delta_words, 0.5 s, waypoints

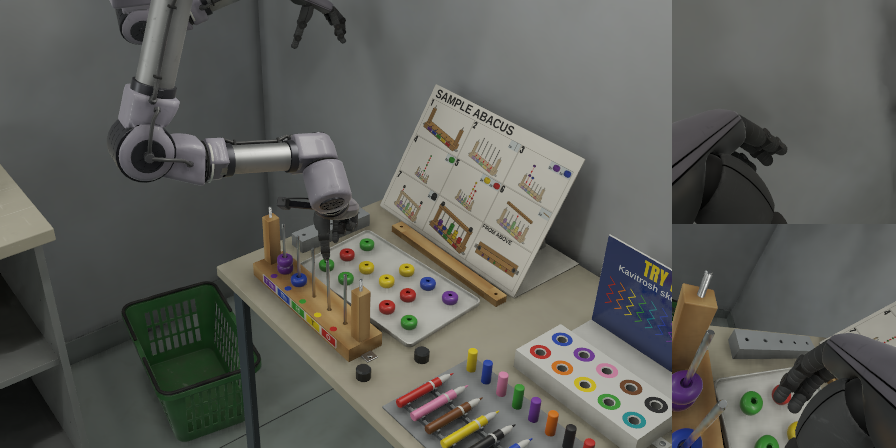R -19 968 1381, 0 100 0, 14 0 99, 43, tips 15 18 124, 23 76 125, 5 76 125, -11 40 66, -27 38 59. L -46 783 1966, 0 100 0, -93 0 -36, 96, tips 15 12 123, 26 -105 124, 5 -106 125, -16 -106 122, -40 -102 103. Base. Camera 1073, 0 55 83, 100 0 0

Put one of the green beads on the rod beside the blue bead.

R right 32 down 61 away 14 ccw 4 close 1t500500500i500500500m500500500r500500500l500500500 L right 0 tipaway 0 B500500500
